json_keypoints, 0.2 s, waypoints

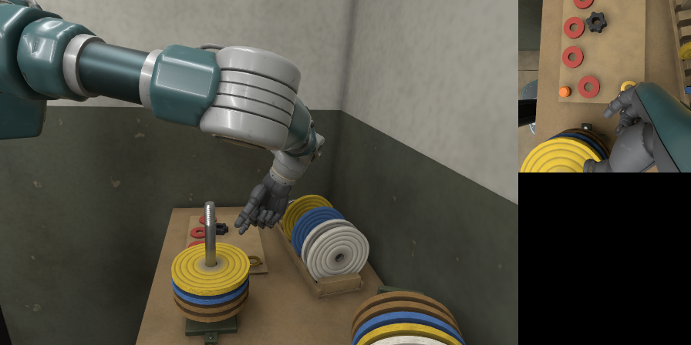R 432 -155 158, -76 -13 -63, 45 60 -66, 39, tips 15 10 124, 15 84 125, 6 43 74, -10 40 66, -22 39 59. Base. Camera 135 -718 527, 48 80 -36, 86 -50 4
{"arm": {"points": [523.1, -139.4, 233.8, 418.3, -173.0, 177.4, 444.9, -137.6, 138.1], "thumb": [14.6, 9.7, 124.3], "index": [14.8, 84.1, 125.5], "middle": [6.1, 43.4, 73.9], "ring": [-9.8, 39.8, 65.9], "little": [-21.5, 38.7, 59.4]}, "base": [0.0, 0.0, 0.000]}

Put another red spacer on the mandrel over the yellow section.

{"arm": {"points": [506.0, -89.4, 223.3, 427.1, -143.8, 145.3, 443.7, -95.2, 116.7], "thumb": [14.6, 9.8, 124.3], "index": [15.6, 84.1, 125.4], "middle": [6.1, 43.7, 73.1], "ring": [-9.9, 39.8, 65.8], "little": [-21.1, 39.2, 59.1]}}
